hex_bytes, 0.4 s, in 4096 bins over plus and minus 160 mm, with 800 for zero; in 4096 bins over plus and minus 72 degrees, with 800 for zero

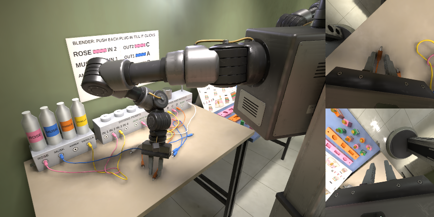R 527 341 885, 0 100 0, 22 0 -98, 26. L -43 571 564, -9 94 -33, -96 0 27, 25. Camera 590, -1 45 89, 100 2 0

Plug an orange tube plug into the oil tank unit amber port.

800800800800800800C2D8057FE82C800800800C4A
